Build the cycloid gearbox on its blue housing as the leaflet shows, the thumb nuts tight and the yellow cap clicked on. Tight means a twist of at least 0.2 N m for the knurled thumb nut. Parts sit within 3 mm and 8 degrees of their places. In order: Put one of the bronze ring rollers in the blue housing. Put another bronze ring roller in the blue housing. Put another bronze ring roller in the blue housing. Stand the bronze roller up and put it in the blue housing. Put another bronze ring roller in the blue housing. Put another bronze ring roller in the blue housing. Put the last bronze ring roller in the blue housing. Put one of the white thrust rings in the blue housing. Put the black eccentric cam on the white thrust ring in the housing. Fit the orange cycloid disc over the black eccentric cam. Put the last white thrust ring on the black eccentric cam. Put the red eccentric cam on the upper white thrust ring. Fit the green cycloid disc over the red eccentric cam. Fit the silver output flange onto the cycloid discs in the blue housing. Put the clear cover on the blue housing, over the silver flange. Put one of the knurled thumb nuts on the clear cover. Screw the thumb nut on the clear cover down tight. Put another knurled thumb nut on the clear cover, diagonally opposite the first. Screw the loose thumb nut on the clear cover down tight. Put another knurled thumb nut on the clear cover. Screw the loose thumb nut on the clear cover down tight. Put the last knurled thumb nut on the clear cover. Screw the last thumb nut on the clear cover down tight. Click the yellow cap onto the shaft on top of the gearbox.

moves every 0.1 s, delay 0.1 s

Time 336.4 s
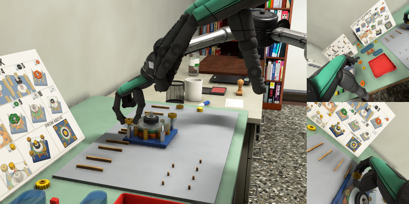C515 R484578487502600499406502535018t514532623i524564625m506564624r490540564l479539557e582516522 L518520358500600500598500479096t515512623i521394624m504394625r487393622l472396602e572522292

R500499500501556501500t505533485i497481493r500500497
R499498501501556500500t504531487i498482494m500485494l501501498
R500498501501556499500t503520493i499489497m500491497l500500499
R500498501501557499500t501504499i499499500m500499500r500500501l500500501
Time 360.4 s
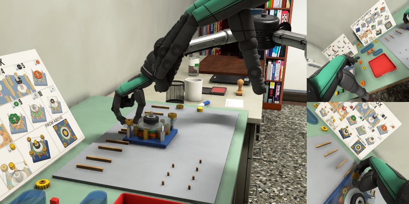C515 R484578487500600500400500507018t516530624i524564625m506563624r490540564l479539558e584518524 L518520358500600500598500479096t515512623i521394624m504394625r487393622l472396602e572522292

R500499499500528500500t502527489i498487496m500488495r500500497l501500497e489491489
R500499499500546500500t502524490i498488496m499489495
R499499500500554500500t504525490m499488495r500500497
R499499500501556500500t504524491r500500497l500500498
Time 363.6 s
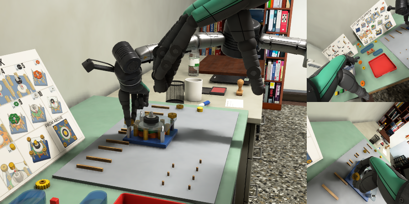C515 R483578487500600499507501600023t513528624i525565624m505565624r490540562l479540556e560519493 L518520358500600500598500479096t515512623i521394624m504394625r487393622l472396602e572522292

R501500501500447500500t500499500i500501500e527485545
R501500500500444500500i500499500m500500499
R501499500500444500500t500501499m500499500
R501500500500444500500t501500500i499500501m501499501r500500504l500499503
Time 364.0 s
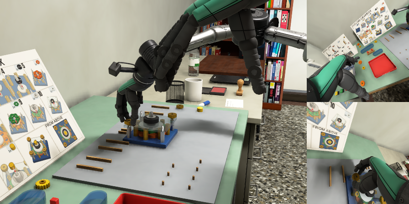C515 R483578487501600500436501577026t514526624i525566625m506567624r490540562l479540556e570514509 L518520358500600500598500479096t515512623i521394624m504394625r487393622l472396602e572522292

R501499500499445500500t501499501i499497501m501498502
R501499500499448501500t501498501m501497501
R500499500499466502500t501504500i499498500m500498500r500500501
R500499500499486501500t502518495i499493497m499493496r500500498l501500499
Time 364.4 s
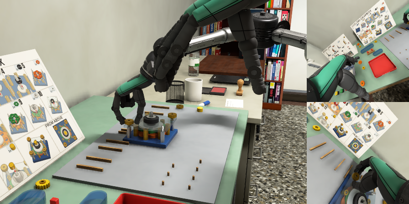C515 R484578487501600500401501512025t515525625i524565626m507565626r490540566l478539559e582517522 L518520359500600500598500479096t515512623i521394624m504394625r487393622l472396602e572522292

Rt503531489i498486495m499487494r500500497l501500497
Rt503531487i498484494m499486493
Rt504533486i498483494m499485493r500500497
Rt504526490i498486495m500489495r500500497l501501497
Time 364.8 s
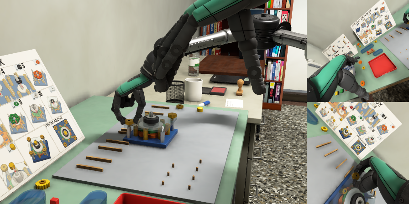C515 R484578487500600500400500507018t514530623i524564625m506563624r490540563l479539557e584518524 L518520359500600500598500479096t515512623i521394624m504394625r487393622l472396602e572522292

R500499499500510500500t504524492i498487496m500490496
R500499499500530500500t504524490r500500497
R500499498500547500500t504524491m500491496r500501497l500500498e478488478
R499499499500555500500t504521493i497488496m500492497l500500498
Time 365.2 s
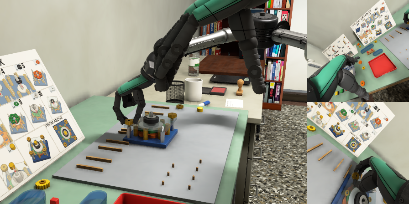C515 R484578487501600499406501534017t513530623i525564625m506562624r490540560l479540554e582517522 L518520359500600500598500479096t515512623i521394624m504394625r487393622l472396602e572522292

R499499499501556500500t505520493i497489496m500493497r500501497
R499499499501557500500t505519494l500501499
R499499500501557500500t503512497i499494498m500496499r500500499
R499499500501557499500t501502500i500499500m500499500r500500501l500500501
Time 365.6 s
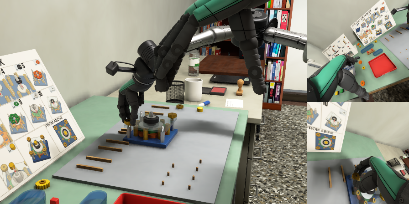C515 R484578487500600498461501592018t513530624i523563625m505562624r490541557l479540552e569515508 L518520358500600500598500479096t515512623i521394624m504394625r487393622l472396602e572522292

R499499500501548499500t500500499i501501500m500501500
R500499500501526500500t501500499i501502500m500501499
R501500500501499500500t501499499i500503500m500501499
R501499501500471500500t501498500i500503500m500502499
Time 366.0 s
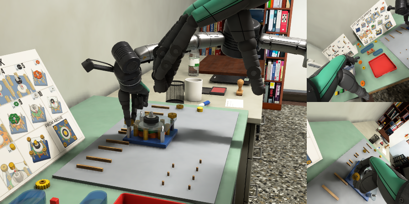C515 R483578487500600499512501599022t512528623i524565625m505565624r490541558l479540553e559519492 L518520358500600500598500479096t515512623i521394624m504394625r487393622l472396602e572522292

R500499501500452500500t500497500i500503500m500503500
R501499500500446500500
R501500500500445500500m500501500
R501500500500444500500t501500501m501500501r500500502l500500502e532497540
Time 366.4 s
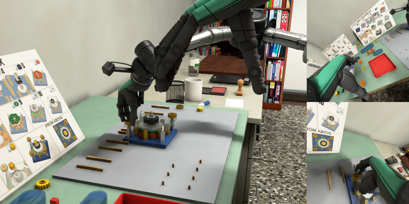C515 R484578487501600500447501585028t513525623i524568625m505567624r490541558l479540553e568515507 L518520358500600500598500479096t515512623i521394624m504394625r487393622l472396602e572522292

R501500500500444500500t502503501i499497500m501498501r500499508l500499507
R501499500499446500500m501497501
R500499501499454501500t502504500i499496500m500496500
R499499502499474501500t501504500i500496500m500501500
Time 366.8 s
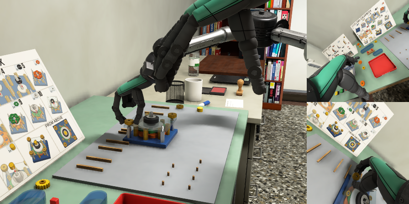C515 R484578487501600500402501522024t514527624i524566625m506566625r491540565l479539559e581516521 L518520358500600500598500479096t515512623i521394624m504394625r487393622l472396602e572522292

R499499501499499500500t501511497i499496499m500495498r500500499l500500499
R500500500500525500500t502527490i498489496m499488495r500500497l501500497
R500500499500544500500t504540481i497482493m499481491
R499499500500553500500t505537483m499483492r500500497l501501497e473490471
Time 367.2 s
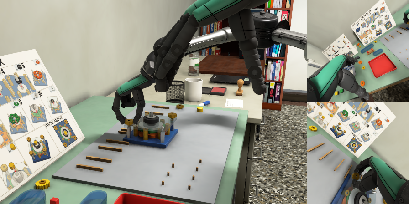C515 R484578487501600499405501532019t515530624i523564625m506564625r491540564l479539558e582517522 L518520358500600500598500479096t515512623i521394624m504394625r487393622l472396602e572522292

R499499501500556500500m500482491r500500497l501500497
R499499501501557500500t506535484m500483492
R500499501501557500500t504525491i499489497m500488496l500500499
R500499501501556500500t501508498i500497499m499496499r500500501l500500501
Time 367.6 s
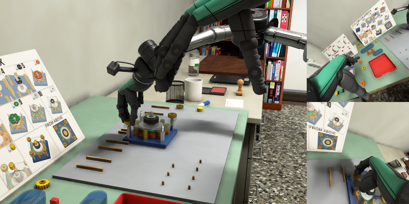C515 R484578487500600499457501590018t513530624i523562624m507564624r491540561l480539555e570515509 L518520358500600500598500479096t515512623i521394624m504394625r487393622l472396602e572522292

R500499501501551499500t501500500i500501500m499501500
R501499500501531499500t501499500i499502500m499501500
R501500500500505500500t501499499i499503500m500502499r500500501
R501500501500476500500t501499500i499503500m500502500
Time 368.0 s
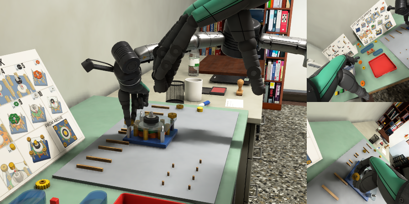C515 R483578487500600499513501599022t513528624i524564625m506565625r491540562l479539556e559519492 L518520358500600500598500479096t515512623i521394624m504394625r487393622l472396602e572522292

R500499501500455500500t501498500i500503500m500503500
R501499501500446500500i500501500m500502500
R501500500500444500500t500500499i500499500m499500500
R501500500500444500500m500499500
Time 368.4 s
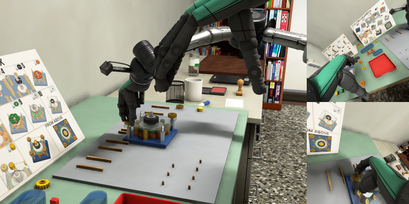C515 R484578487501600500451501587027t514526624i523567625m506568625r491540563l479539556e567515505 L518520358500600500598500479096t515512623i521394624m504394625r487393622l472396602e572522292

R501499500499444500500t501503501i501499501m501498501r499500504l500500504e533499537
R500499500499445500500i501497501m501497501
R500499500499450501500m501496501l500500503
R500498500499468502500t501501500i500499500m500499500
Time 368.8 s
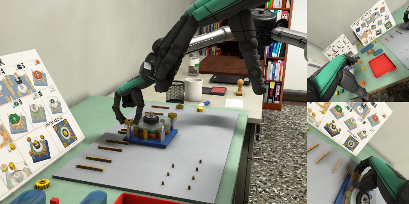C515 R484578487502600500403502525023t515527625i524565626m506566626r490540566l479539560e580515520 L518520358500600500598500479096t515512623i521394624m504394625r487393622l472396602e572522292

Rt501516495i499493498m500493497r500501498l500500499
R500499500t503529489i498487495m499488494r500500497l500500497
Ri498486495m499488494l501500497
R499499500500503500500t502521493i498488496m499490496r500500497
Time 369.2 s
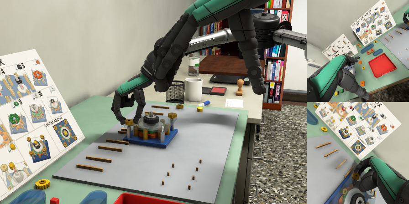C515 R484578487500600499400500507019t515530624i524564625m506563625r490540564l479539558e584517524 L518520358500600500598500479096t515512623i521394624m504394625r487393622l472396602e572522292

R500499499500522499500t502517495i498490498m500493498r500500497l501501497
R500499499500544499500t503519494i498490497m500492497
R500499500500555500500t503520494i498489497r500500497
R499499500501557500500r500501497l500500498
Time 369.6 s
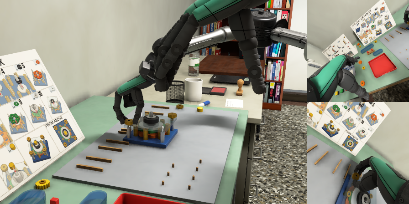C515 R484578487501600499412502547019t514530624i524563626m506563625r490540561l479540555e580516520 L518520359500600500598500479096t515512623i521394624m504394625r487393622l472396602e572522292

R499499500501557500500t503517495i498491497m500492497l500500498
R500499500501557500500t503513496i499494498m500495498r500500498
R500499500501557500500t501505499i500498500m500498500r500500501l500500501
R500499500501553499500t501500500i500501500m500501500
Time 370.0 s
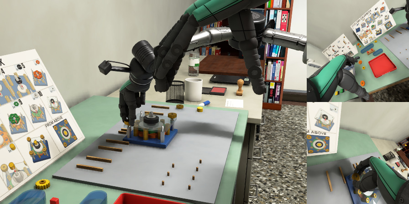C515 R484578487500600499474501597019t513529624i524563625m507563625r490540558l479540553e567516505 L518520358500600500598500479096t515512623i521394624m504394625r487393622l472396602e572522292

R500499499501532499500t501500500i500502500m500502500r500500502
R500500499501507500500t501499500i500503500m500502500
R500500501500479500500t501498500i500503500m500502500
R501499501500457500500t501496500i500504500m500503500
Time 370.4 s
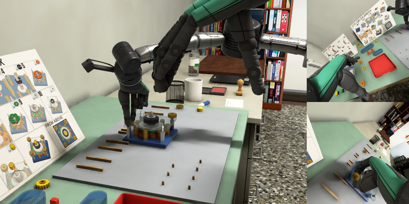C515 R483578487500600499499501600025t513527625i524566626m507566625r490540560l478540554e561518495 L518520358500600500598500479096t515512623i521394624m504394625r487393622l472396602e572522292

R501499501500447500500i500503500
R501500500500445500500t500498500m500501500r500500501l501500501
R501500500499444500500t501500500r500500502l501499502
R501499500499444500500t501505500i500496500m500497500r500500506l500499505
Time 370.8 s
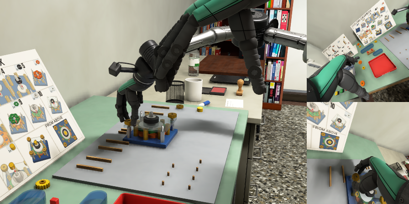C515 R483578487501600500436501577030t514524625i524569626m507568625r490540561l479540555e570515510 L518520358500600500598500479096t515512623i521394624m504394625r487393622l472396602e572522292

R501499500500445500500t501507500i500494500m500495500
R501500500500449501500i500494500m500495500l500500503
R500500501499467501500t500501500i499494500m500495500
R499499501499487501500t501507498i499495498m500497498
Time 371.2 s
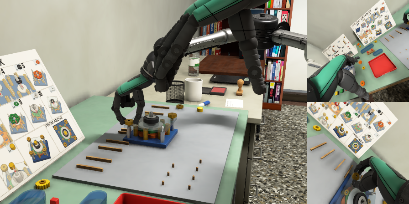C515 R484578487500600500401500512021t515528625i524565626m507564626r490540566l479539559e582518523 L518520359500600500598500479096t515512623i521394624m504394625r487393622l472396602e572522292

Rt502524491i498487495m499490495r500500497l500500498
Rt504539482i497482492m499485492l501500497
Rt505542479i496480492m499483492
Rt505541479i496479491m499482491r500500497l501501497
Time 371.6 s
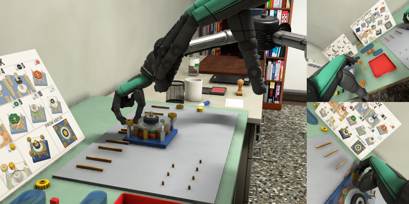C515 R484578487500600500400500507017t515530624i524563625m506562624r490540564l479539557e584519524 L518520358500600500598500479096t515512623i521394624m504394625r487393622l472396602e572522292

R499499500500506500500i496478491r500500497
R500499500500520500500l500500498
R499499501500531500500t505538481i497480492m501484492r500500497l500500498e487490487
R499499501500536500500t504535483m501485493l500500498
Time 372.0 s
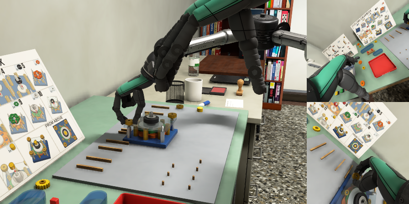C515 R484578487500600499403500525016t515531624i522563625m504562624r491540561l479540555e582518523 L518520358500600500598500479096t515512623i521394624m504394625r487393622l472396602e572522292

R499499501500536500500t504534485i498481493m501486494r500500497l500501498
R499499500500536500500t503532486i498482493m501487494r500501498l500501498
R500499501500536500500t503531487i498484494m501488495
R500499501501536499500t503529488r499501499
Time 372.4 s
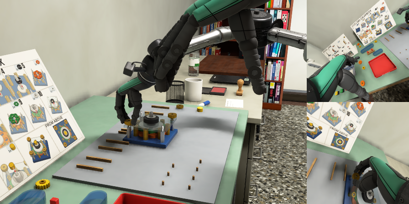C515 R484578487500600499429501570017t514531624i524562625m506563625r491540558l479541552e575515516 L518520358500600500598500479096t515512623i521394624m504394625r487393622l472396602e572522292

R499499500501536499500t504528489i497486495m499488495r499501499l500501499
R500499500500536500500t505527490i497487496m499488495
R500499501500536500500t506526490i497488496r500501499
R500499501500536499500t507525491m500488495r500501499
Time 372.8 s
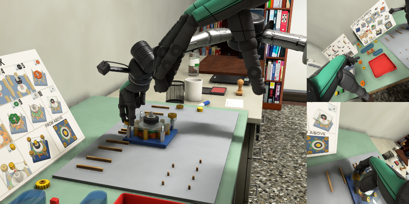C515 R483578487500600499473501596017t511530624i525562625m506563625r490541557l478542551e566516504 L518520358500600500598500479096t515512623i521394624m504394625r487393622l472396602e572522292

R501499500500529499500m500489496
R501499500500515500500r500501499
hold
Rt509526491m500488495
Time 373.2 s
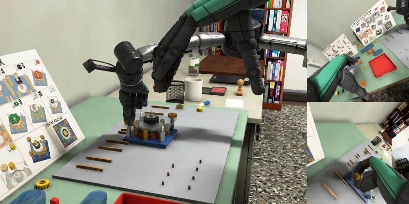C515 R483578487500600499506501600017t511530624i525561625m506563625r490542556l478542551e560519494 L518520358500600500598500479096t515512623i521394624m504394625r487393622l472396602e572522292

hold
R501499500500499500500t505515496i498493498m500493497
R501499500500497500500t500502500i500499500m499499500
R501499500500494500500t499499500i500501500m499501500
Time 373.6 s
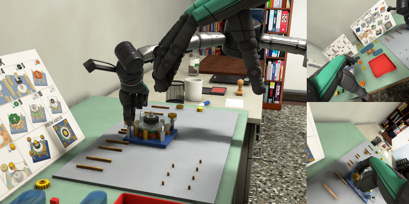C515 R483578487500600499505501600018t512530624i525562625m507563625r490543556l478542551e560519494 L518520358500600500598500479096t515512623i521394624m504394625r487393622l472396602e572522292

R501499500500493500500t499499500i500502500m500502500
R501499500500494500500t500499500i500502500m500502500
Rt500498500i500502500m500503500
Rt501494499i499507499m500506500r500499502l500499501
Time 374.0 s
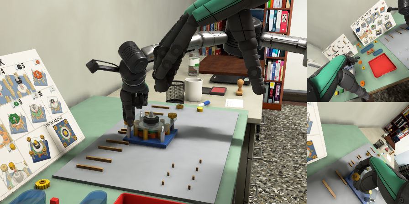C515 R484578487500600499496501600023t511527625i525565626m506566625r490543556l478542551e562518497 L518520358500600500598500479096t515512623i521394624m504394625r487393622l472396602e572522292

Rt503495500m500504500r500498506l501498505
Rt503497500i499504500r500500505l500499504
Rr500499503l501498504
R500500500500490500500t502503500i499501501m500499500r500499506l500499505
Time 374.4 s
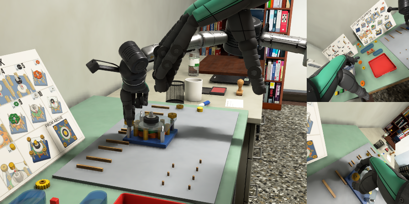C515 R484578487500600499496501600033t514523624i524571625m506570625r490541561l478540555e562518497 L518520358500600500598500479096t515512623i521394624m504394625r487393622l472396602e572522292

R499500500500470500500t502508499i499498500m500496499r500499504l501499504
R500499501500455500500t501503500m500499500r500500504l500500503
R502499501500450500500t500499500
R502500501500450500500r500500501
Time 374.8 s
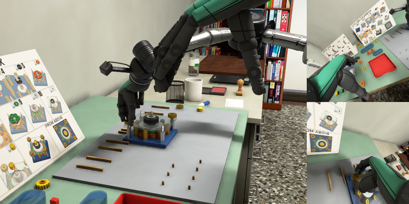C515 R483578487501600500444501583028t516526624i523569625m506568625r490541566l479539559e570516510 L518520358500600500598500479096t515512623i521394624m504394625r487393622l472396602e572522292

R501500500500451500500e528501533
R500500500499451500500t500504500i500495500m500495500
R500500500499451500500
R500499501499460501500t500505500i500495500m500495500
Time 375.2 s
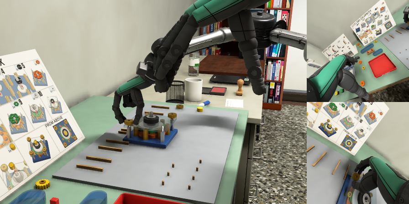C515 R484578487501600500406501534025t515526624i523567625m506567625r490540566l479539559e579517520 L518520358500600500598500479096t515512623i521394624m504394625r487393622l472396602e572522292

R500498501499479502500t500501500i500495500m500495500
Rt500507499i500497499m500497499
Rt502524492i499489496m500490495r500500498l500500498
Rt504538483i497482493m499483491r500500497l501500497
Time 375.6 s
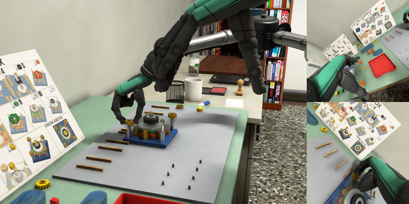C515 R483578487500600499400500507019t516528625i524563625m506563625r490540566l478539559e584519524 L518520358500600500598500479096t515512623i521394624m504394625r487393622l472396602e572522292

R500500500500500500500t505542478i497480492m499481490
R500499500500501500500t505542479i496479492m499480490r500500497l501501497
R500499500500513500500i497479491m499480490r500500497e495494495
R499499500500527499500t504539480l500500498
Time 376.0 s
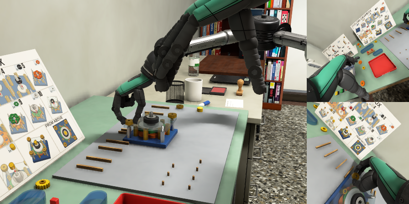C515 R484578487500600499400500509017t516531624i523563625m507563625r490540562l479540556e584519524 L518520359500600500598500479096t515512623i521394624m504394625r487393622l472396602e572522292

R499499500500534500500t504537482i497481492m499481491r500500497l500500498
R499499501500536500500t507533485i496484494m502485493l500500498
R500499501500536500500t509530487i496487495m502486493r500501497l500501498
R500499501501536500500t510528489i497488496m499486494l500501498
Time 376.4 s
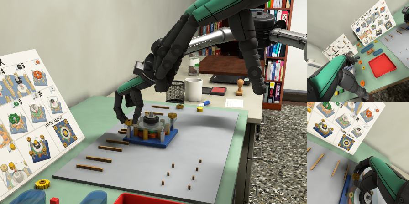C515 R484578487500600499416501555016t510531624i525561625m507563625r490540559l479540553e578516519 L518520358500600500598500479096t515512623i521394624m504394625r487393622l472396602e572522292

R500499501501537499500t511526490i497489496m499487494r500501498
R500499501500536499500t512525491r499501498
R500499500500527500500t513524492i497489497m499488495l500501499
R499499499500518500500t514523492i497489496m500490496r499501499
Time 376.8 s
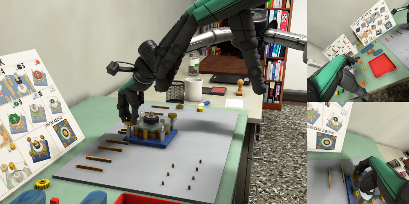C515 R484578487500600499454501589015t508531623i525562625m506561624r490542557l478541552e569516509 L518520358500600500598500479096t515512623i521394624m504394625r487393622l472396602e572522292

R499499499500513500500t516523492r500502499
R500500500500496500500i496488496
Rt517524492m499491496
hold
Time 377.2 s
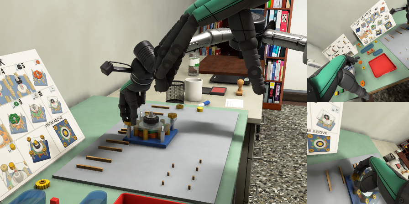C515 R484578487500600499458500591016t510530624i524563625m507560624r490543556l478542551e568516507 L518520359500600500598500479096t515512623i521394624m504394625r487393622l472396602e572522292

hold
Rt517524491i497486495
Rt512516495i498491497m500495498
R499500499500497500500t503504499i500498499m500499499
R499501499500494500500t500499500i500501500m500501500
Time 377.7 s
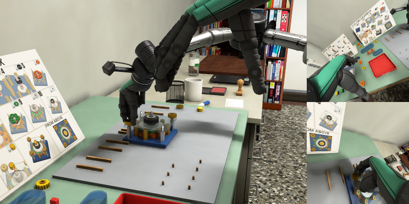C515 R484578487500600500458500591016t510530624i524563625m506560624r490543556l478542551e568516507 L518520358500600500598500479096t515512623i521394624m504394625r487393622l472396602e572522292

R499501498499492499500t500499500i500502500m500501500
R500501499499493499500t501498500i500502500m500502500
R500500499t501498500i500502500m500503500
R500500499t502493500i500506500m500508500r500499502l500499501
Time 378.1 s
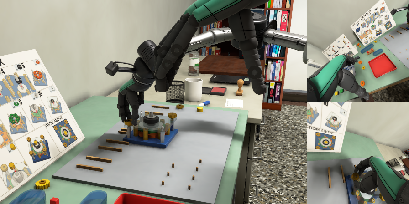C515 R484578487501600499450501587021t509528624i524565625m506562624r490543556l478542551e569516509 L518520359500600500598500479096t515512623i521394624m504394625r487393622l472396602e572522292

Rt504495500m500509500r500496504l500500503
Ri500504500m501507501r500499505l500499503
Rt503500501m500502501r500499503l501498506
Rr500501505
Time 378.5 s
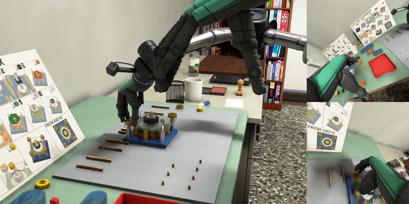C515 R484578487501600499449501586033t513523624i524571625m506571625r490541559l478541553e569516509 L518520358500600500598500479096t515512623i521394624m504394625r487393622l472396602e572522292

R501500501t502501500l500500503
Rm500499500l500500502
Rt501500500r500500502
hold
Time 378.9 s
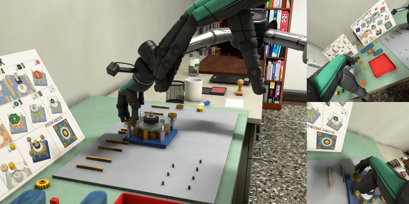C515 R484578487501600499449501586033t515523624i524571625m506570625r490541565l478539559e569516509 L518520358500600500598500479096t515512623i521394624m504394625r487393622l472396602e572522292

Rr500499501l501500501
R500499501r500499501
R500491501
R501480500
R501467499
R500457500t500499500m500501500
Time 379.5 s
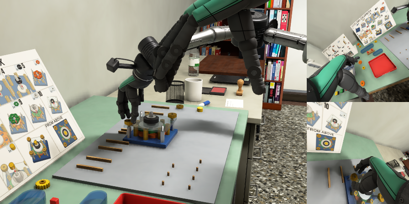C515 R484573487501600499449501586033t515523625i524571625m506570625r490540566l479540559e570513509 L518520359500600500598500479096t515512623i521394624m504394625r487393622l472396602e572522292

R502462508500499500500t500497500i500503500m500503500
R505476518500498500500
R507496532500496500500
R509512542500495500500
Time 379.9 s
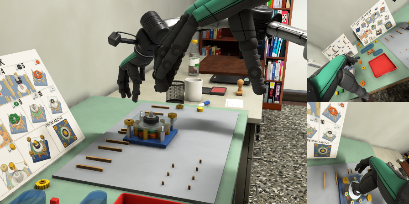C515 R485560491500600499448501585037t515521625i524573625m506573625r490540566l479540559e573510511 L518520358500600500598500479096t515512623i521394624m504394625r487393622l472396602e572522292

R511520549500495500500
R511522550500494500500
R511523550500494500500
R512523551500494500500
